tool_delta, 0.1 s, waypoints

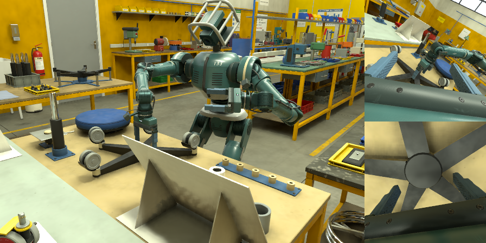R -160 480 1203, 0 100 0, -72 0 69, 110. L 104 249 1074, -99 0 14, 13 -30 94, 110. Base. Camera 556, 0 30 95, 100 -1 0

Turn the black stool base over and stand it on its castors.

R499499546500501500500 L500500499 B500500500
